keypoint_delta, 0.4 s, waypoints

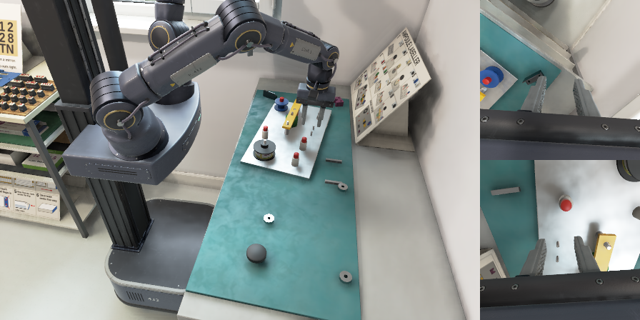R 228 612 893, 0 100 1, -97 0 24, 38. L 28 524 1245, 0 100 0, -34 0 94, 38. Base. Camera 714, 0 66 75, 100 0 0

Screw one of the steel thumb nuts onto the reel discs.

R549513354502499510499499491 L500500500500500501500500501 B500500500
